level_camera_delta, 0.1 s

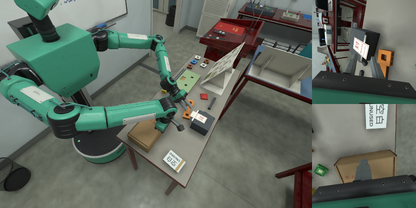R 61 685 362, 0 100 0, -56 0 -83, 0. L 230 715 546, 68 56 -47, -46 83 32, 34. Base. Camera 826, 2 78 62, 100 -3 0

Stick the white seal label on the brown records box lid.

R500500500 L505504496 B500500500
